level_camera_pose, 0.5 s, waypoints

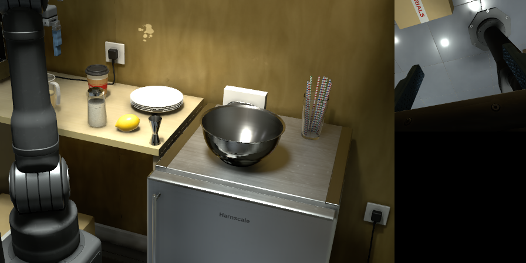R -421 463 1386, 0 100 0, 94 0 -33, 110. Camera 1652, 2 45 89, 100 -4 0
R395616597500600500594500467110

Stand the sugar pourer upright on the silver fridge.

R397620603503600503592499462110
